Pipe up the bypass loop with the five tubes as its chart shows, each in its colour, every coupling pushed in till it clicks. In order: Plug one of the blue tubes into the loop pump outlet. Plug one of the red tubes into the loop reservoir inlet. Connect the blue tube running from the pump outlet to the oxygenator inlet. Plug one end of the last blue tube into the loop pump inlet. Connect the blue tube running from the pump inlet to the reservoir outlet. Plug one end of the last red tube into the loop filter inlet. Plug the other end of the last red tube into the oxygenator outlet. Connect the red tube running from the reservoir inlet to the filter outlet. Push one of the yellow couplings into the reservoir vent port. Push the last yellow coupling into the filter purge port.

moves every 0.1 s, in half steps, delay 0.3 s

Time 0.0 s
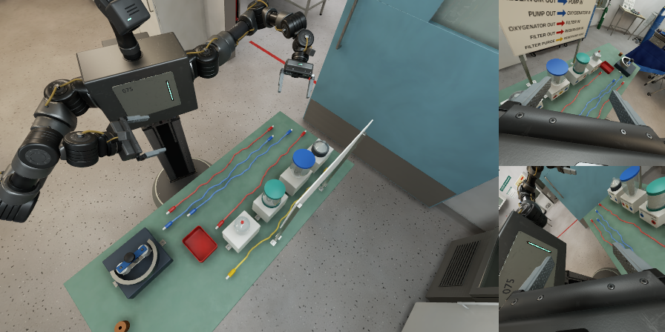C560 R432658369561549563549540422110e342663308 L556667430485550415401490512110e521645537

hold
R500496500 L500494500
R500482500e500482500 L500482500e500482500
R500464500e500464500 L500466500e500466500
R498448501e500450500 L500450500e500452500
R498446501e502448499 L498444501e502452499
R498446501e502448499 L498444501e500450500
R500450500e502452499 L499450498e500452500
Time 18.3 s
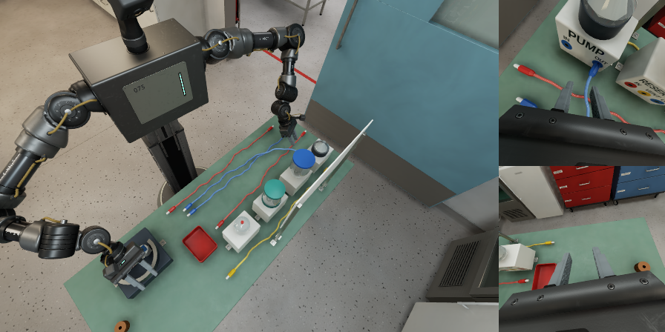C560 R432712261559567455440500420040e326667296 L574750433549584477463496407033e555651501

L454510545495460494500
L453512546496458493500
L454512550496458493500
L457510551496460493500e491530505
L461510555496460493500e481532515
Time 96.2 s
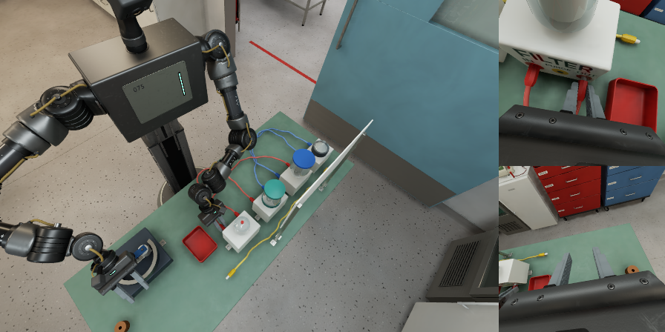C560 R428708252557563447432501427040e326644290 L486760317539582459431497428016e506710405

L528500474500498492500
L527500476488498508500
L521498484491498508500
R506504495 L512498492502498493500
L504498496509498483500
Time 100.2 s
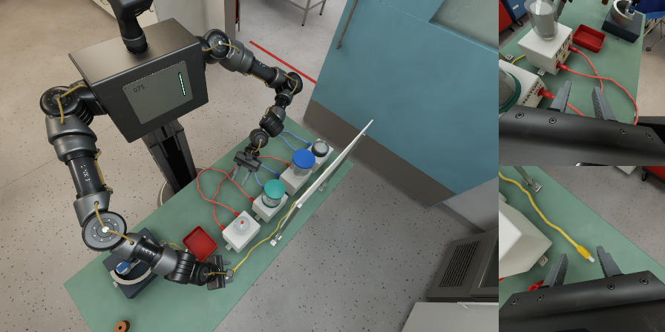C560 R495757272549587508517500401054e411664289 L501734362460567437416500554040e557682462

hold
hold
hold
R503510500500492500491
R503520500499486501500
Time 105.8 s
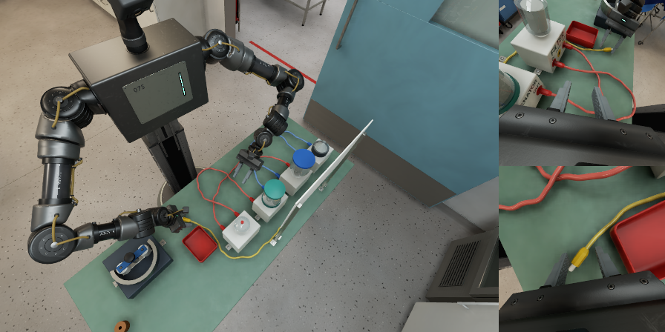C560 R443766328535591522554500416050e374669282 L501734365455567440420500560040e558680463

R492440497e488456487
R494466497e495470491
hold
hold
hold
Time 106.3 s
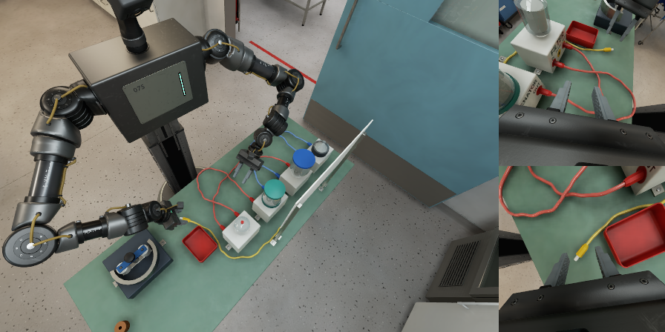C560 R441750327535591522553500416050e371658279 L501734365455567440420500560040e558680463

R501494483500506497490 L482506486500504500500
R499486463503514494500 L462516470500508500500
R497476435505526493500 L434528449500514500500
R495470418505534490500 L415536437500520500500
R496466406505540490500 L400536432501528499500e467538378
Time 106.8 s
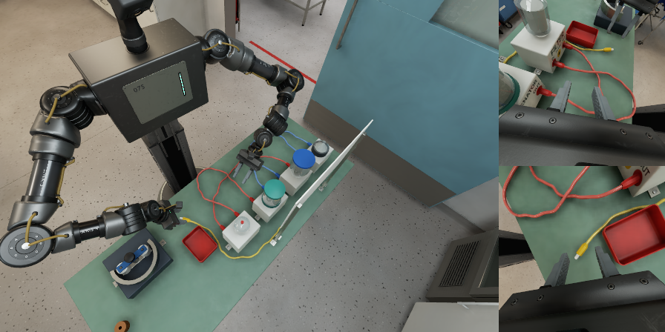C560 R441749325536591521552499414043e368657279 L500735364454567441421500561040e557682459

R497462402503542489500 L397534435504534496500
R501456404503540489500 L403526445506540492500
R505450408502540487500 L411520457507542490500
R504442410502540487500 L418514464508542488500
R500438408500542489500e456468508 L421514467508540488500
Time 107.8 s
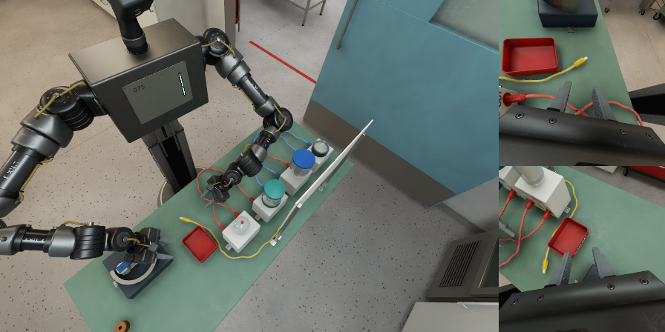C560 R439727284557582496493500400040e342644282 L460747340439576477464500593040e536686402

R474462437499522499500 L448532464500518492500
R486480467500512500500 L473520479
R496490487 L489508491
hold
L500500500500500500500
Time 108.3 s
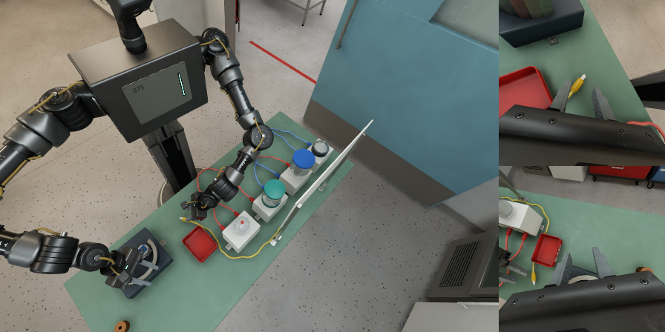C560 R431716263556581483469501405040e334639285 L443756329443582492487500599040e516683383

hold
hold
hold
L497514500500504500500
L494530500500506500500
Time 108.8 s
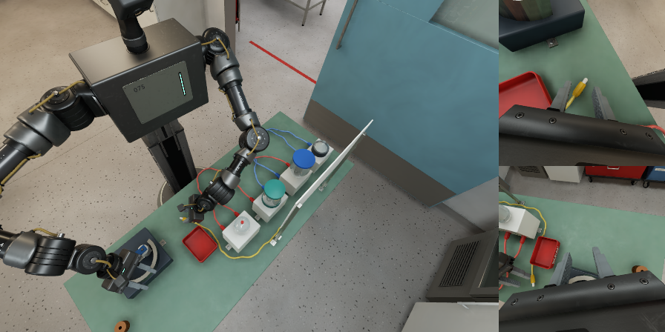C560 R431716263555581482469500405040e334639285 L442757329443582493487500599040e515683382

L492542500500506500500
R500500500 L493544498500506500500
L494542500
L497536500
L499522501
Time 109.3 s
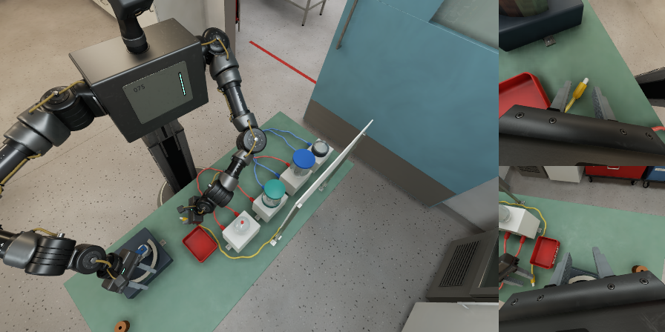C560 R431716263555581482469500405040e334639285 L441761328443582494490500599040e512684381

hold
L500500500
L500500500499500499460
hold
hold
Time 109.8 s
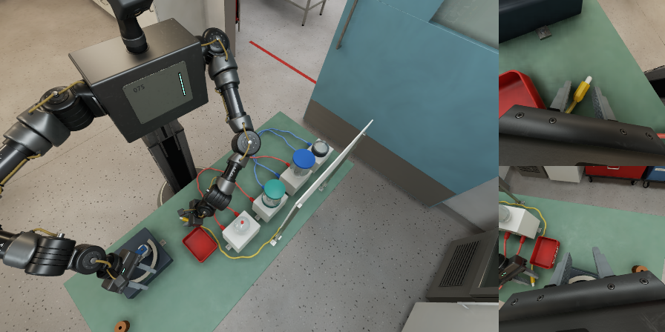C560 R431716263555581482469500405040e334639285 L440768328443582496492500600040e507686381

hold
hold
hold
hold
hold
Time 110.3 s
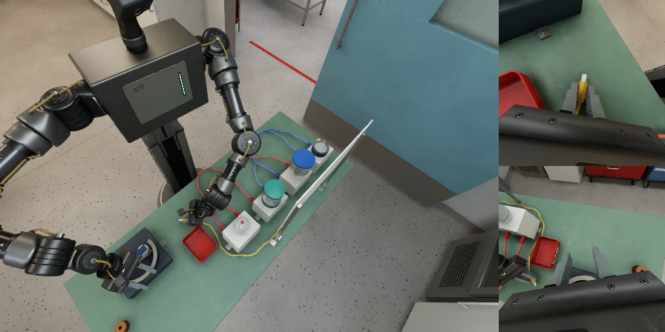C560 R431716263555581482469500405040e334639285 L440768328443582495492500600017e507686381

L503472503500498500500
L507446510500494500500
L523426531501480501500
L540430558500466503500
L556444579500454503500
L563460589500450503500
L564472588500450503500e584536624
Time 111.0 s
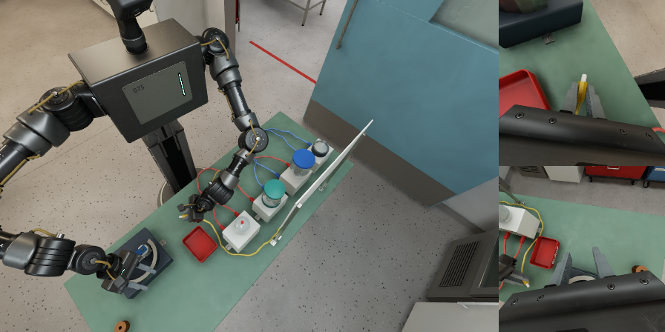C560 R430716263555581482469501405040e334639285 L443759331444582491484500599017e515684383

L563478583500448503500e570530623
L563482578500448503500e559524620
L565486574501448501500
L566492569501448501500
L565494565500448500500
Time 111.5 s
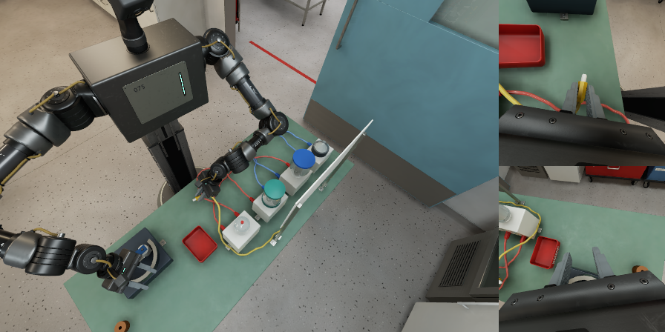C560 R431716263555581482469500405040e334639285 L459750352452581467443500582017e540692415

L565498562501448499500
L565498559501448499500
L567500558501448499500
L568502560501448499500
L570502561501448499500
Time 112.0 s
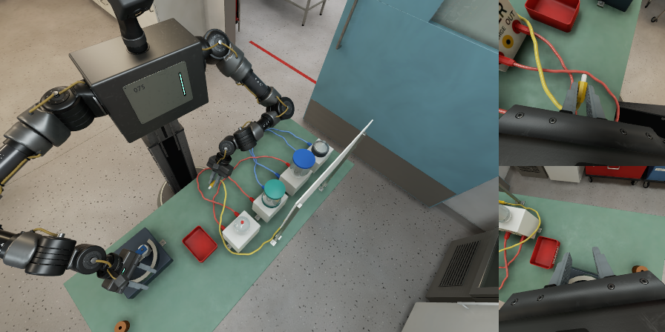C560 R431716263555581482469500405040e334639285 L474748367469581451415499552017e547694440

L570502561501448499500
L572502564504448499500
L575502564504448499500
L576502566504450499500
L581504567504450499500
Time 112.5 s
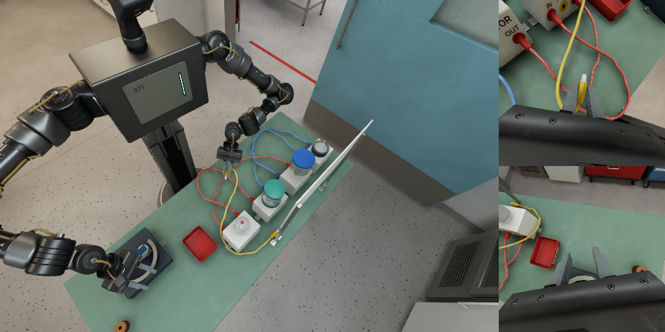C560 R431716263555581482469500405040e334639285 L490748382492582444401499513017e548694464

L583506570506448500500
L586506570506448500500
L589506573507448502500e507448561
L592506573507450502500e524434543
L596506578507448502500e531422534
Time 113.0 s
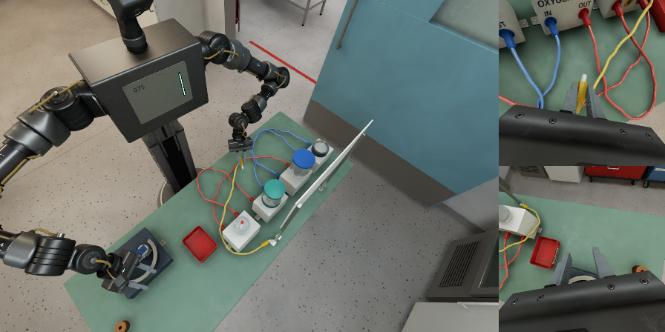C560 R431716263555581482469500405040e334639285 L509749397515585449404499471017e545689488

L596508581506450503500e524424535
L601506589504448502500e518420543
L605506599503450500500
L607504608500450497500
L609500609496454496500
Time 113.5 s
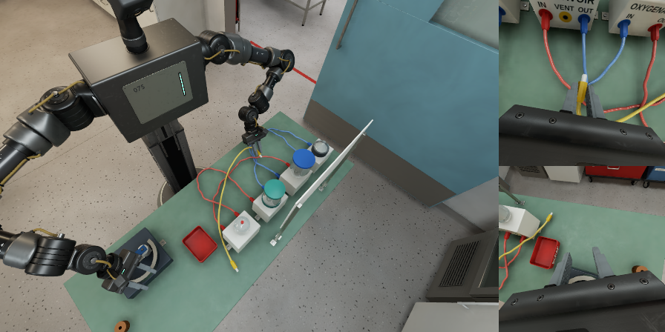C560 R431716263555582482469500405040e334639285 L531751415531587463424500435017e550672498

L608498612495456491500
L607496614495460488500
L604496616495462486500
L601496613495466486500
L582496593496472487500
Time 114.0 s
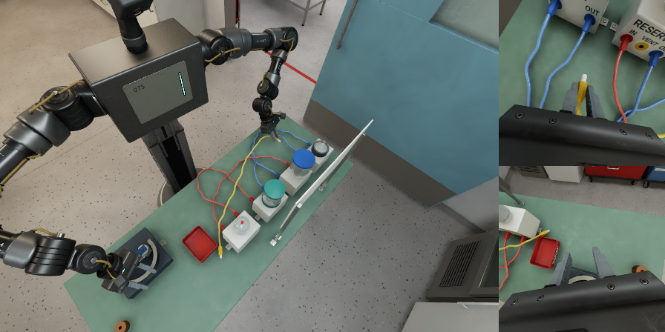C560 R431716263555581482469500405040e334639285 L556751441546585475453500412017e550652509

L562498571496478490500
L534498540
L516500521500494497500
hold
L500500500
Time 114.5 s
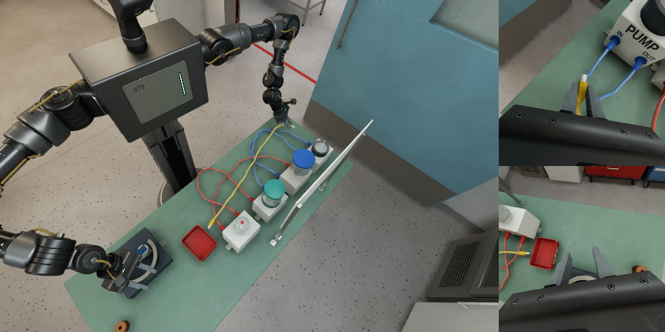C560 R431716263555581482469500405040e334639285 L574751461558580483472500404017e549643512

hold
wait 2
L492502477500504500500
L485504448500510500500
L474506413500516500500
L467508390500520500500
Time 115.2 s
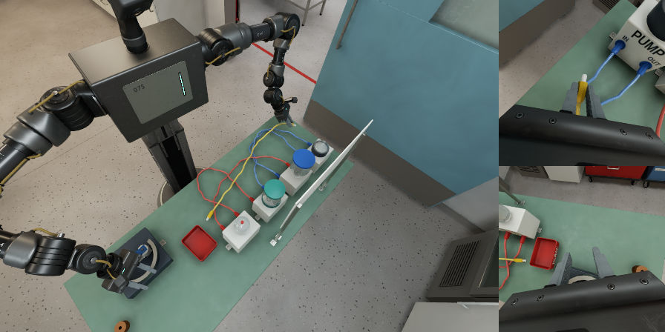C560 R431716263555581482469500405040e334639285 L575751462559579484473500404017e549643512

L457508374500526503500
L452510371500532503500
L447510375501536504500e509564459
L442510374501538504500e511564452
L439506377501536504500e509564445
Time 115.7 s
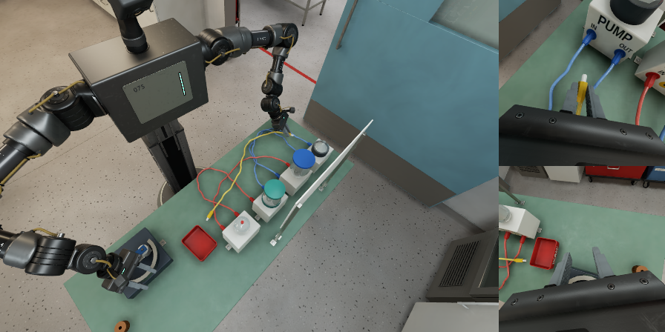C560 R431716263555581482469500405040e334639285 L569752442556580477461501408017e549654509

L436508383501532504500
L451514393503524503500
L471524407501518501500
L499528431501510501500
L519526456
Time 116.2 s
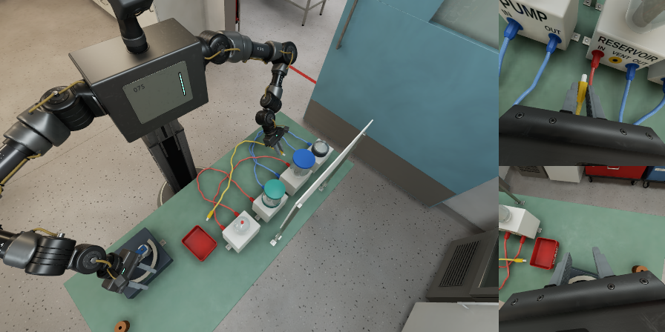C560 R431716263555581482469500405040e334639285 L555754413545582463437500423017e551670497

L522516477
L513508491
L501502499
hold
hold
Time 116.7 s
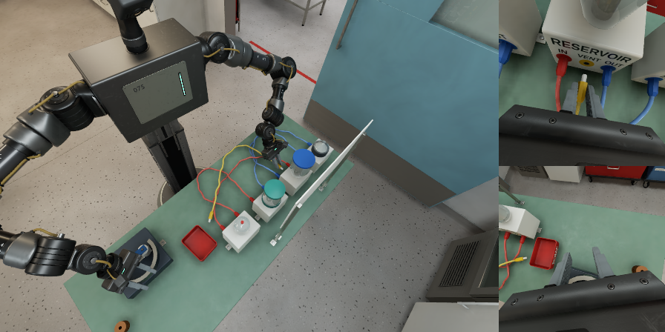C560 R431716263555582482469500405040e334639285 L555760398541582461431500428017e551680486

hold
hold
L507500493
L513500488499498499500
L516500482
L513500485
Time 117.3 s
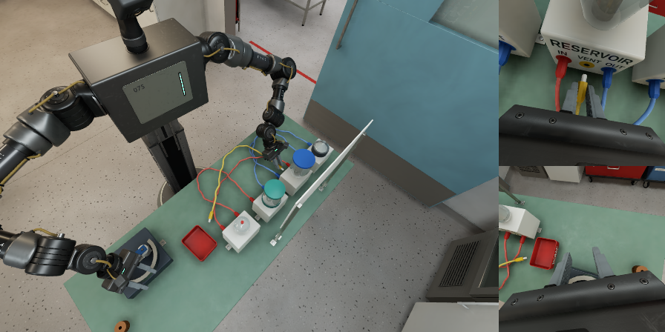C560 R431716263555581482469500405040e334639285 L555760397541582461431500428017e551680486

L515498486
L515498486
L524498478496500501500
L531500469491500505500
L537498466484500512500
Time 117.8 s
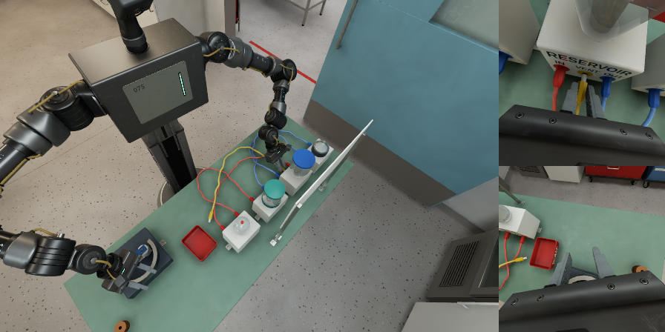C560 R431716263555581482469500405040e334639285 L558760394542582461431500427017e552681483

L535498468481498512500
L534500469492498497500
R507506493501502501500 L534500469502496482500
R506506492 L534500469499496490500
L528498472488498508500
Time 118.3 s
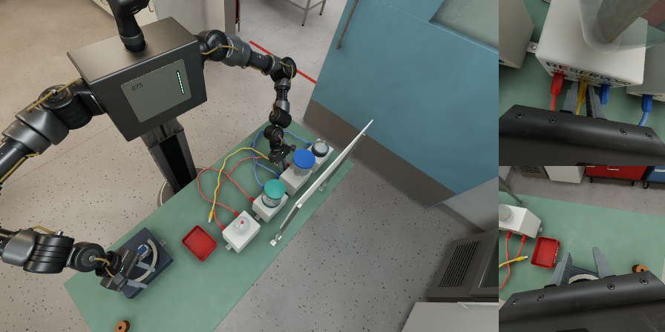C560 R430715264556581482469500405040e335639285 L560760392535582455431490429017e552680483

R505502493500500500500 L519498482490498507500
L510498491502498493500
R507504493 L504498496509498483500
L501498499511498485500
R503502497 L501498499
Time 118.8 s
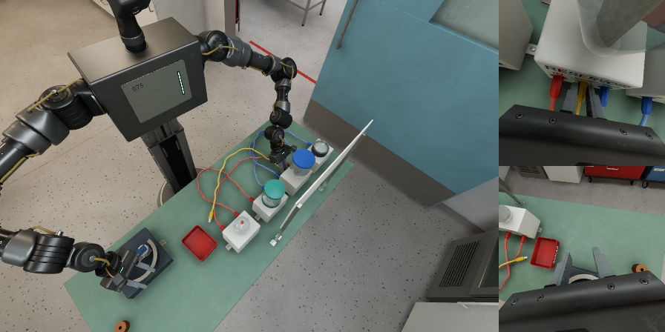C560 R430715263555581481468500405040e334639285 L561760391535583456431492428017e553680482

R501500501 L500498497
R504500502 L501498499
R504500502 L500498500
hold
hold
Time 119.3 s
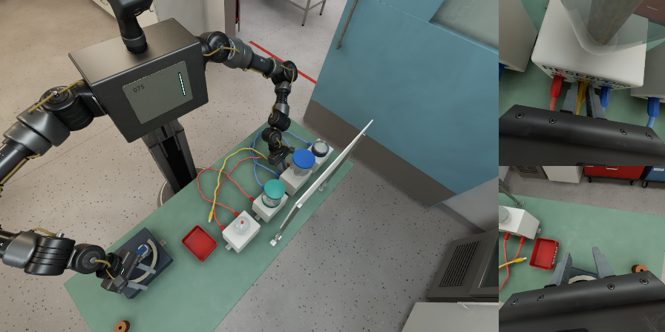C560 R430716263555581481468500405040e334639285 L561760391541583461431500428017e553682480

L501498501499498499516
L503498500
R499500501
R497500500 L499496499
L493480504500502500500
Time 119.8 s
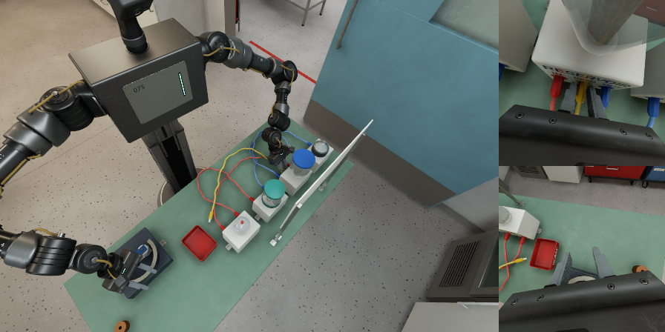C560 R431716263555581482468500405040e334639285 L561760392541582461431500427033e552682481

L484458506
L462438503500510500500
L437434490499518499500
L412452469497530497500
L399478449496538498500
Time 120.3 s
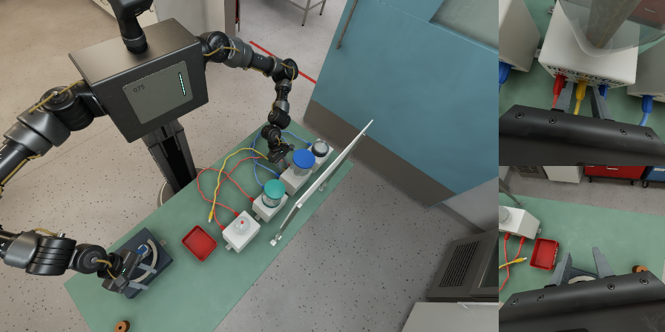C560 R431716263555581482468500405040e334639285 L558754392541582460430500429033e554679482

L390498436496542498500
L390500433496542498500
L390500430497540497500
L391498426496540498500
L394498420499538499500e487542409
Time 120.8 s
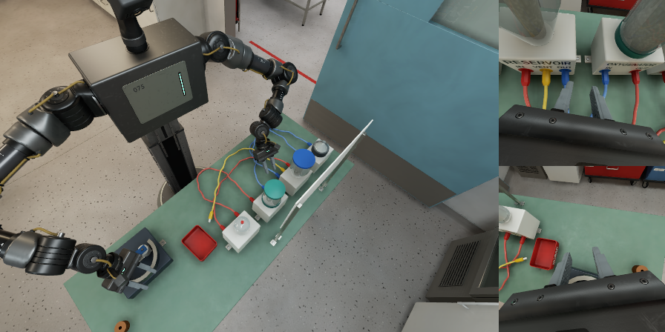C560 R431716263555581482468500405040e334639285 L535748381529580448413500451033e552685477

L399498416500536500500
L405496411503532500500
L406500412504530502500
L407502414504530502500
L403506418507530502500
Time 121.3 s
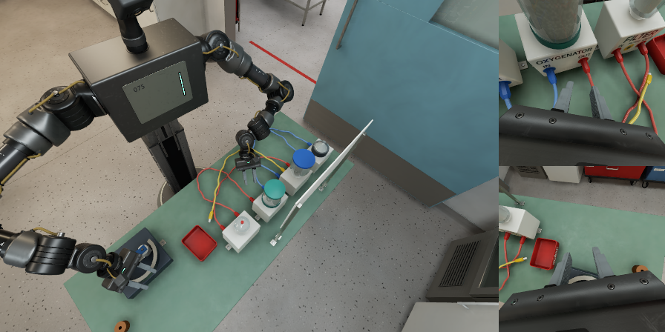C560 R431716263555581481468500405040e334639285 L511747363513579441402500479033e548695455

L399514422507530502500
L397520429507530499500
L397530438507530499500
L396532446507528499500
L414530459506524500500
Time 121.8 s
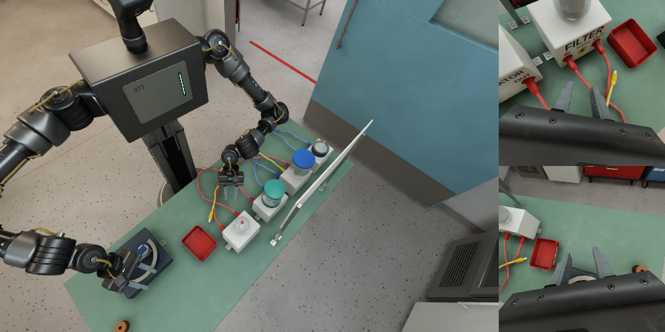C560 R431716263555581482468500405040e334639285 L489750344498582443400500503033e539700427

L435522470503518500500
L464512484503510500500
L483506494
hold
hold
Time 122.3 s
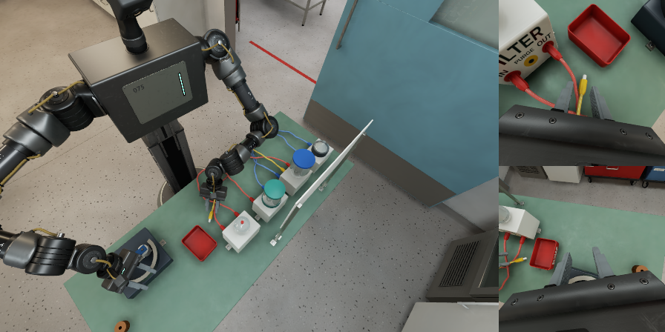C560 R431716263555581482468500405040e334639285 L470756334489585448402500521033e528702413

hold
L500514497
L497528494500502500500
L498542491
L498544491
L497544494
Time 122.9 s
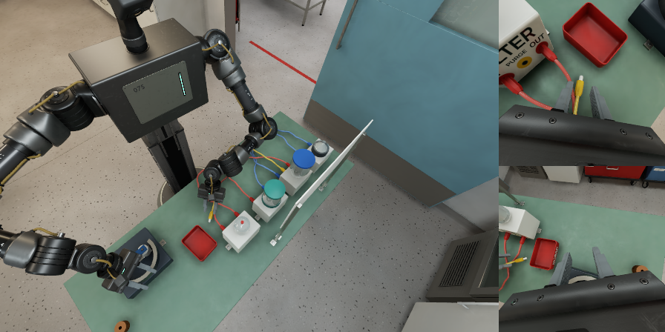C560 R431716263555581482468500405040e334639285 L470757334489585448402500521033e527703413

L499536499
L499522501
hold
hold
L497508506503500500467
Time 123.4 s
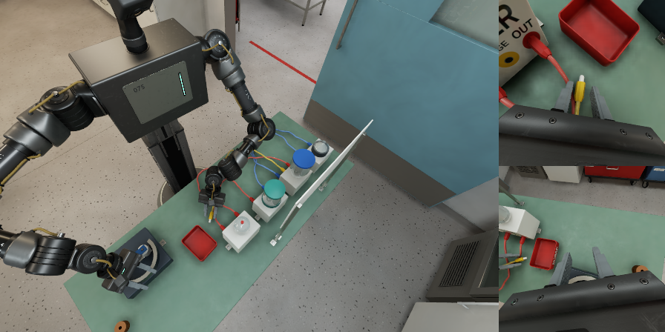C560 R431716263555581482468500405040e334639285 L469766332489585448402500522033e525704414

hold
hold
hold
hold
hold
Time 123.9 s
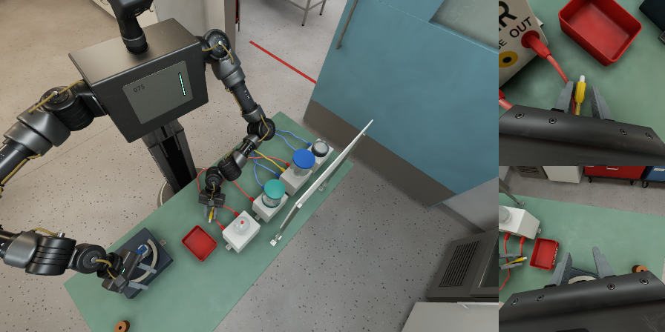C560 R431716263555581482468500405040e334639285 L470766331490585448402502521019e525704414

hold
hold
L499502525501502501500
L508494544500500500500
L514490566
L517480571
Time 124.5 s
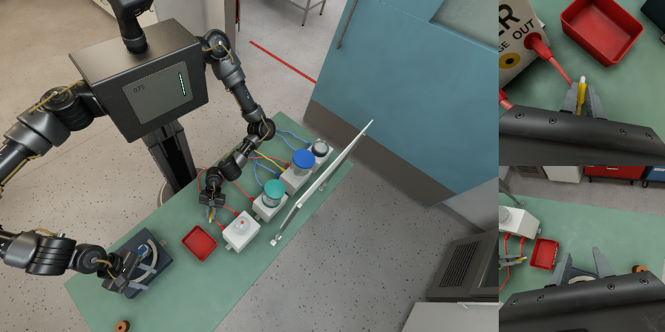C560 R431716263555581482468500405040e334639285 L470766332490584447402502521017e526704414

L516458556499492501500
L513436532496484501500
L513442505493472501500
L513466488493464501500
L514484479492458500500
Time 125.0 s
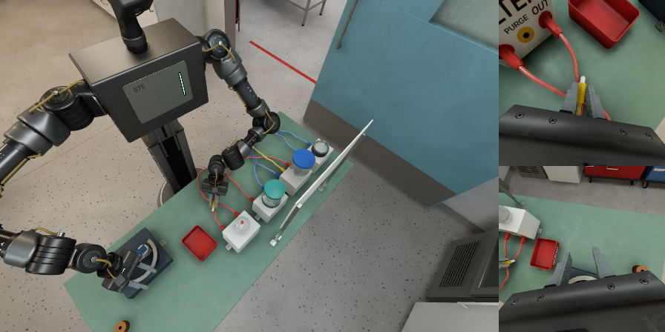C560 R431716263555581482468500405040e334639285 L473761345491584446402502518017e532704423

L515488478490458501500
L516492482489458500500
L516494482489458500500
L516496482490456498500
L516498482492456497500
